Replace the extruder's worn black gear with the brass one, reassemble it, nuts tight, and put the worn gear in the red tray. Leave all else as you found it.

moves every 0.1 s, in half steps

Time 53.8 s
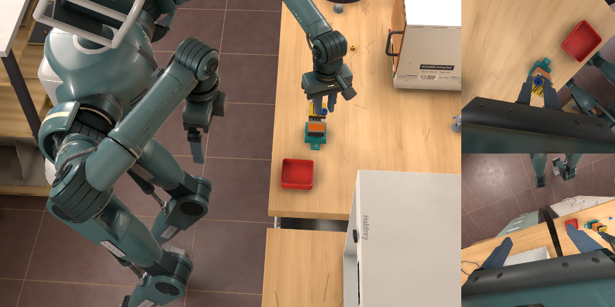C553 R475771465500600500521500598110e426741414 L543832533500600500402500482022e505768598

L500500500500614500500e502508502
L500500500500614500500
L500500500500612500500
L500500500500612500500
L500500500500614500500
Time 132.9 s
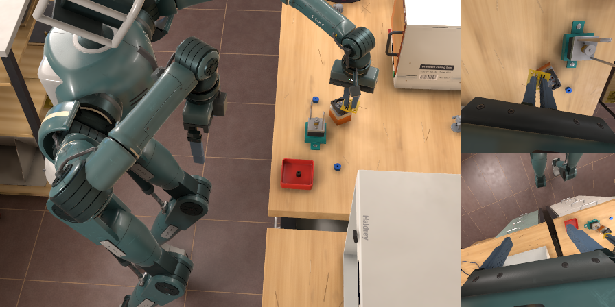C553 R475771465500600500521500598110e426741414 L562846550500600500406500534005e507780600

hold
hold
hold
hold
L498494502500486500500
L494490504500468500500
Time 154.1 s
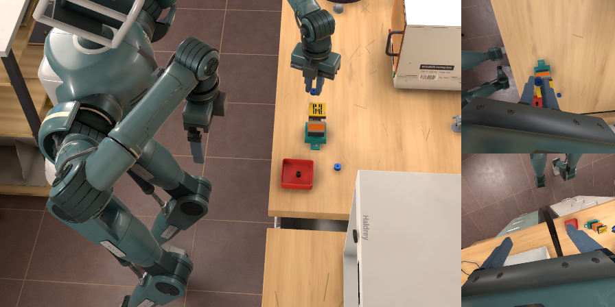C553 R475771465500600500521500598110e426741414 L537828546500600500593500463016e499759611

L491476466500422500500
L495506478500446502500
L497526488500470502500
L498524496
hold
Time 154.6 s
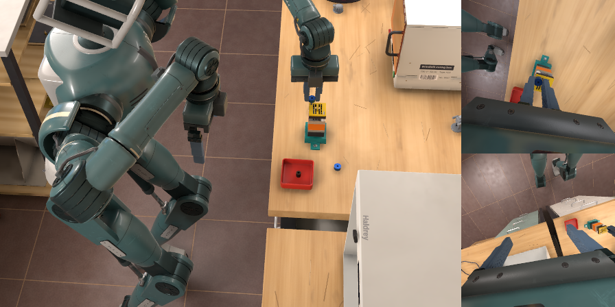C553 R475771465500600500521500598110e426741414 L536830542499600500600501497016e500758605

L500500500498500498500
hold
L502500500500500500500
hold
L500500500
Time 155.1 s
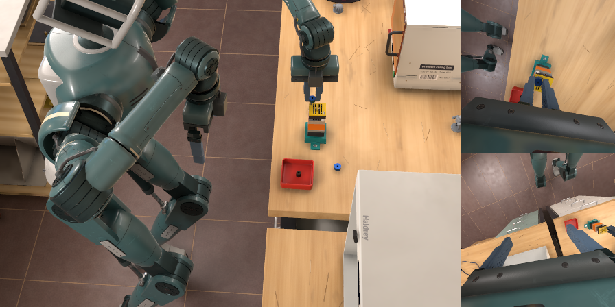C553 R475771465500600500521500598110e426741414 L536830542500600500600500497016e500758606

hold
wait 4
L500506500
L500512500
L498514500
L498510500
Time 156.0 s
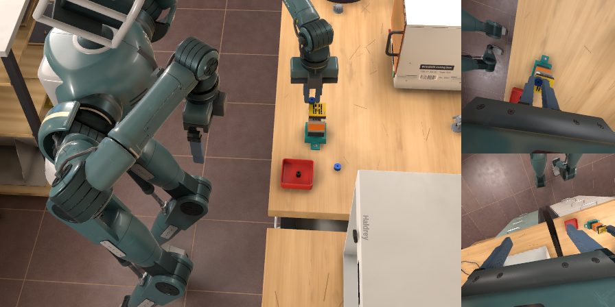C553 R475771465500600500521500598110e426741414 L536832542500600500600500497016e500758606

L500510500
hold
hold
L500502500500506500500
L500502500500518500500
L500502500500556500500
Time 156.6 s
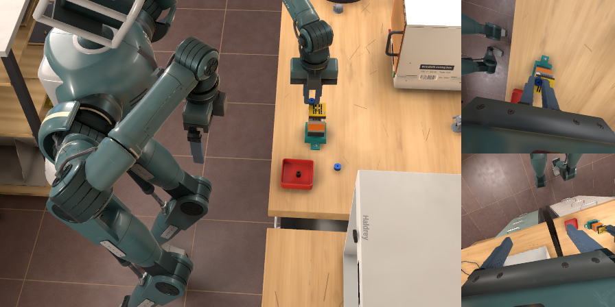C553 R475771465500600500521500598110e426741414 L536832542500600500600500494016e501759606

L500502500500592500500
L500502498500610500500
L500502498500614500500e504512504
L500502498500614500500
L500502498500614500500
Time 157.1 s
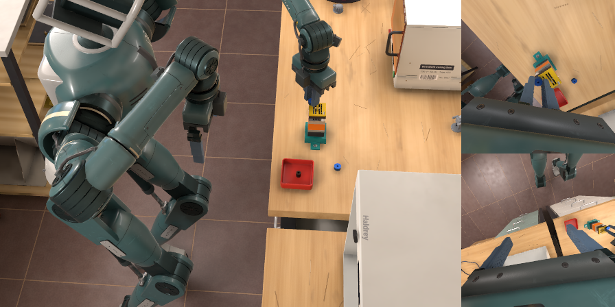C553 R475771466500600500521500598110e426741414 L536832542500600500550500414016e502763607

L500502498500612500500
L500502498500614500500
L500502498500614500500
L500502498500614500500e502510502
L500502498500614500500
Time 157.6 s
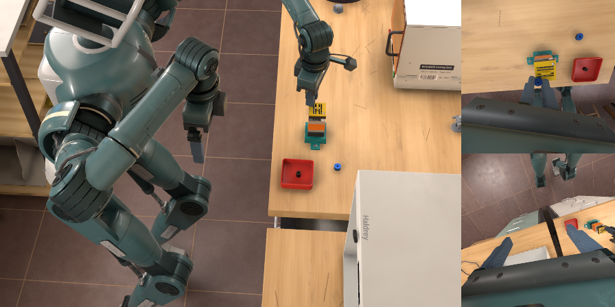C553 R475771465500600500521500598110e426741414 L536832542500600500451500413016e503767608

L500502498500614500500
L500502498500612500500
L500502498500612500500
L500502498500614500500e502508500
L500502498500614502500
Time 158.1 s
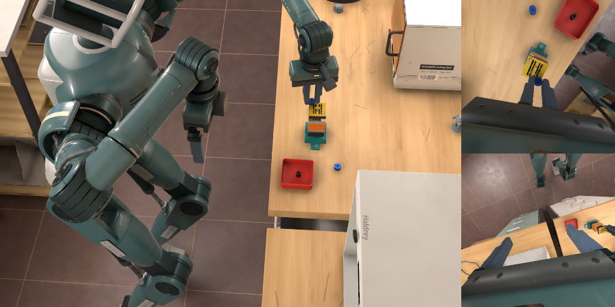C553 R475771465500600500521500598110e426741414 L536832542500600501400500499016e503770609

L500502498500614502500
L500502498498612500500
L500502498498612500500
L500502498500614500500e502506498
L500502498500614500500
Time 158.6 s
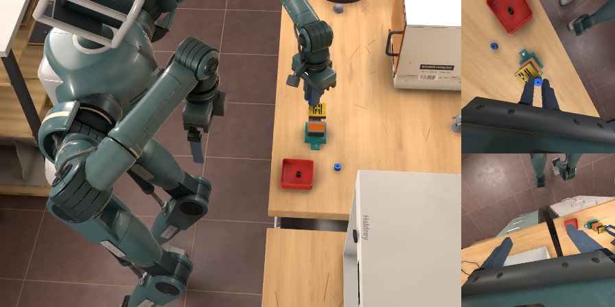C553 R475771465500600500521500598110e426741414 L536832542500600500449500586016e503773610

L500502498500612500500
L500502498500612500500
L500502498500614500500
L500500498500614500500e502504496
L500500498500606500500
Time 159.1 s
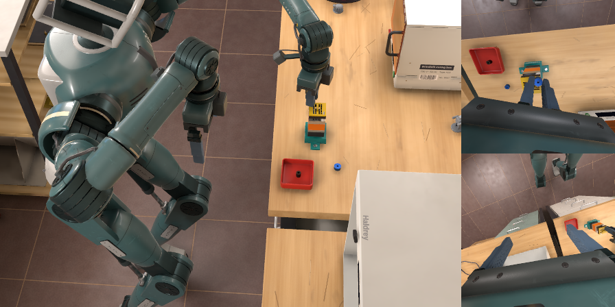C553 R475771465500600500521500598110e426741414 L536832542500600500549500587016e504775610

L500500498500566500500
L500500498500524500500
hold
hold
L500500498500494500510
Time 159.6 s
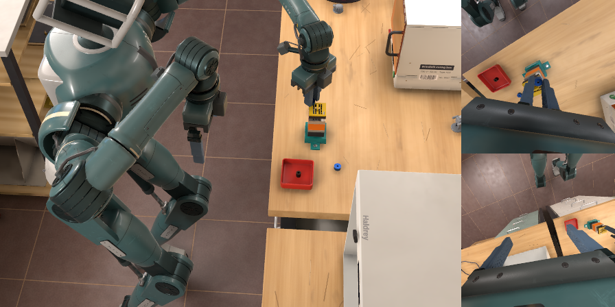C553 R475771465500600500521500598110e426741414 L536832542500600500573500569016e504776610

L500500498500482500506
L500500498500444500500
L500498500500408500500
L500498500500390500500e498488500
L500498500500386500500
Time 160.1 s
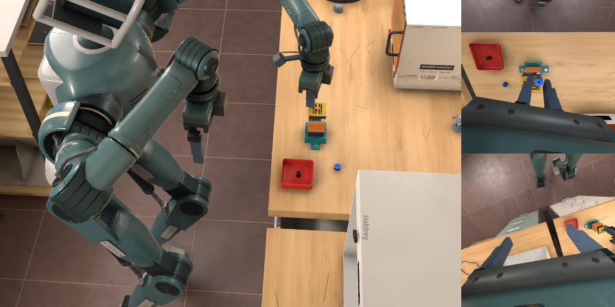C553 R475771465500600500521500598110e426741414 L536832542500600500522500598022e504775610

L500500500500386500500
L500500502500388500500
L500500502500388500500e498490500
L500500500500388500500
L500500498500388500500
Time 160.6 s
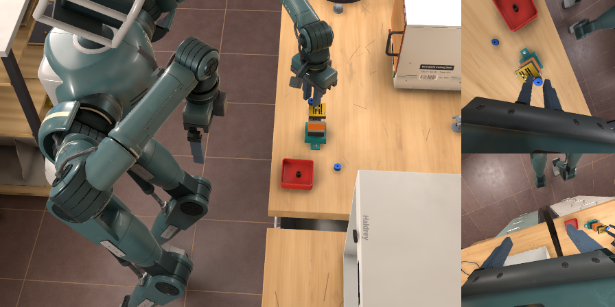C553 R475771465500600500521500598110e426741414 L536832542500600500426500568022e503772609

L500500500500386500500e498488498
L500500502500386500500
L500500500500388500500
L500502500500388500500
L500500500500386500500e496484498
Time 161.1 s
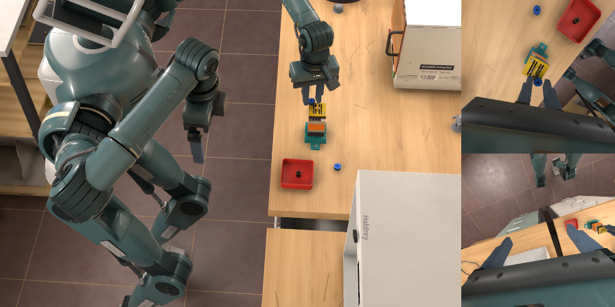C553 R475771465500600500521500598110e426741414 L536832542500600500402500480022e503770609

L500500500500388500500
L500500500500388500500
L500500500500386500500
L500500500500386500500
L500500500500388500500e496482496
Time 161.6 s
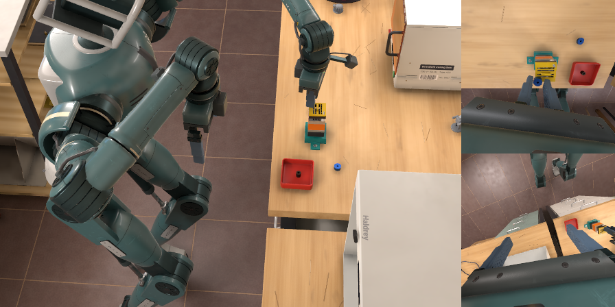C553 R475771465500600500521500598110e426741414 L536832542500600500479500402022e502767608

L500500500500388500500
L500498500500388500500
L500500500500388500500
L500500500502386500500
L500500500500386500500e494478492
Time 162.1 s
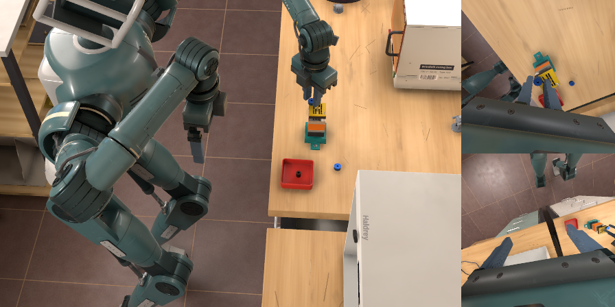C553 R475771465500600500521500598110e426741414 L536832542500600500574500432022e501762607

L500500500500386500500
L500500502500396500500
L500500500500434500500
hold
L500500500500496500500
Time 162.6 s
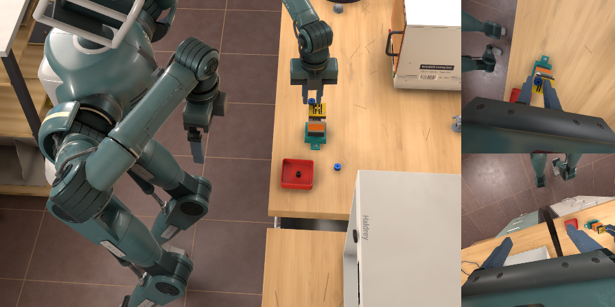C553 R475771465500600500521500598110e426741414 L536832542500600500600500497022e500759606

hold
hold
L500500500500508500491
L500500500500520500500
L500500500500554500500
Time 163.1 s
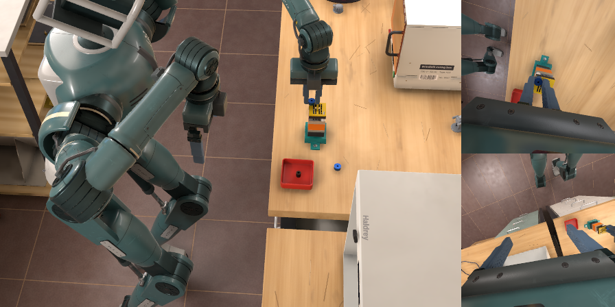C553 R475771465500600500521500598110e426741414 L536832542501600500600499491016e500759606

L500500500500592500500
L500500500500610500500
L500500500500612500495
L500500500500612500500e504512502
L500500500500612500500
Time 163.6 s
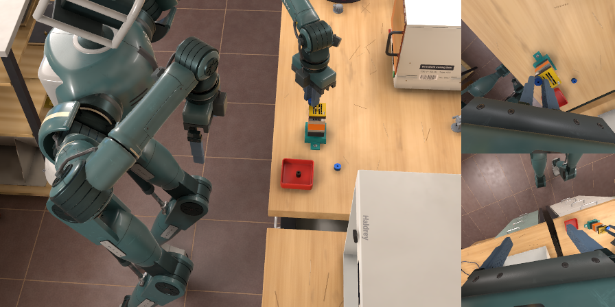C553 R475771465500600500521500598110e426741414 L536832542500600500551500414016e502763608

L502500500500614500500
L502500500500612500500
L502500498500612500500
L502500498500612500500e502508502
L502500498498614500500
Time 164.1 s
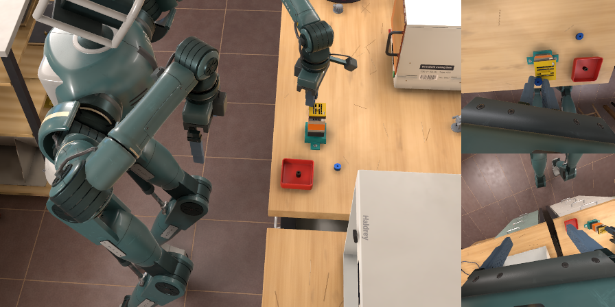C553 R475771466500600500521500598110e426741414 L536832542499600501451500413016e503767608

L502500498498614498500
L500500498498614498500
L500500498498612500500
L500500498500612500500e502506498
L500500498500614500500
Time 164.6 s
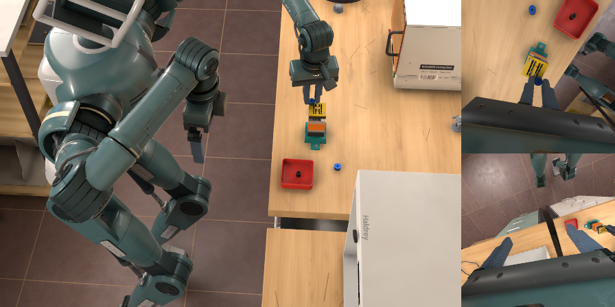C553 R475771465500600500521500598110e426741414 L536832542500600500400500499016e503770609

L500500498500614500500
L500500498498612500500
L500500498500612500500
L500500498500614500500
L500500498500614500500e500504502
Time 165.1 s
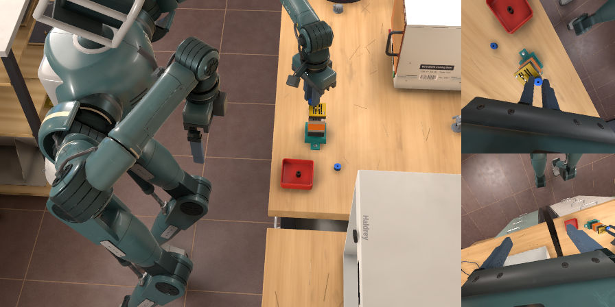C553 R475771465500600500521500598110e426741414 L536832542500600500449500586016e504774610

L500500498500614500500
L500500498500612500500
L500500498500612500500
L500500498500614500500
L500500498500606500500e500502500
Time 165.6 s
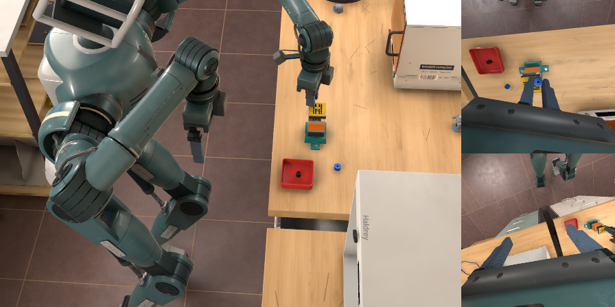C553 R475771465500600500521500598110e426741414 L536832542500600500549500587016e504776610

L500500498500566500500
L500500498500524500510
L500500498500498500506
L500500498500482500500
L500500500500444500500
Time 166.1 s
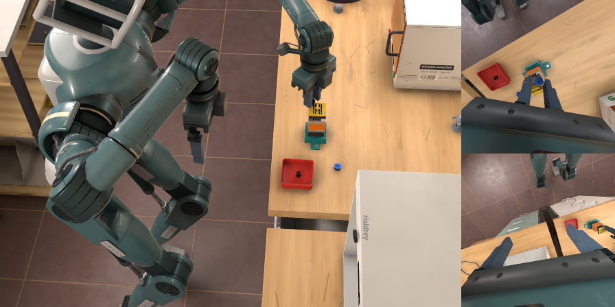C553 R475771465500600500521500598110e426741414 L536832541500600500569500573022e504776610

L500498502500408500500
L500498502500390500500
L500500500500388500500e498488500
L500502500500388500500
L500500500500386500500
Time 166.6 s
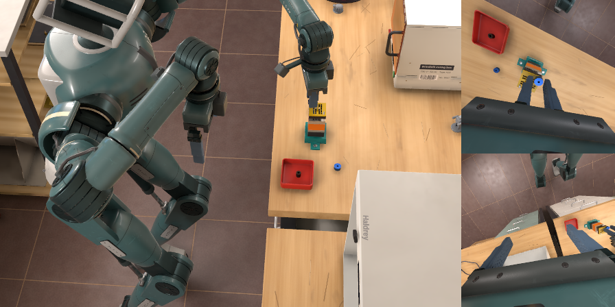C553 R475771465500600500521500598110e426741414 L536832542500600500490500600022e504774610

L500500500500386500500
L500500500500386500500e498488498
L500500500500388500500
L498500500498388500500
L500500500498386500500
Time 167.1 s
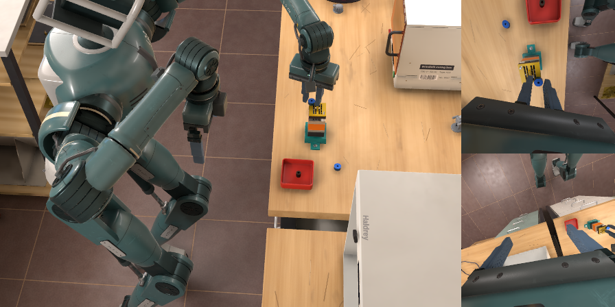C553 R475771465500600500521500598110e426741414 L536832542500600500405500532022e503771609

L500500502500388500500e498486498
L500500500500388500500
L500500500500386500500
L500500500500386500500
L500500500500388500500e496484496
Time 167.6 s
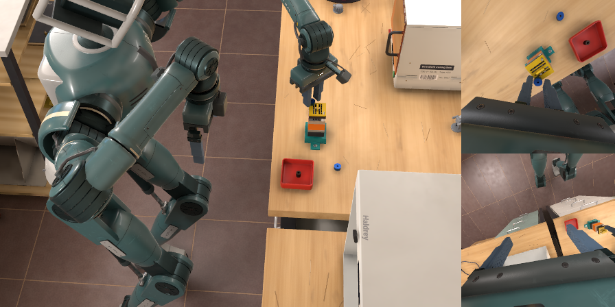C553 R475771465500600500521500598110e426741414 L536832542500600500425500433022e503769609

L500500500500388500500
L500500500500386500500
L500500500500386500500
L500500500500388500500
L500500500500388500500e496482494
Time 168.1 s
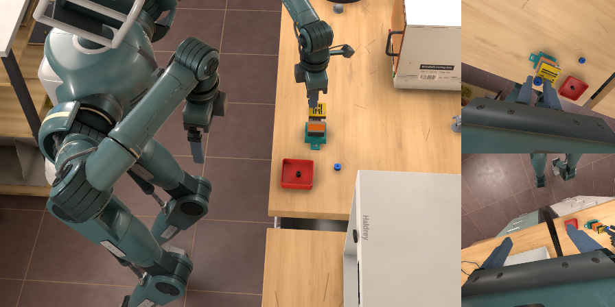C553 R475771465500600500521500598110e426741414 L536832542500600500520500402022e502765608

L500500500500388500500
L500498500500388500500
L500500500500388500500
L500500500500386500500e494480494
L500500500500394500500
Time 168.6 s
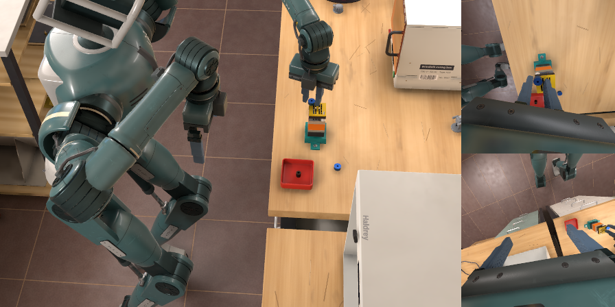C553 R475771465500600500521500598110e426741414 L536832542500600500591500458022e501760606

L500500500500434500500
L500500500500476500500
hold
hold
L500500500500506500490
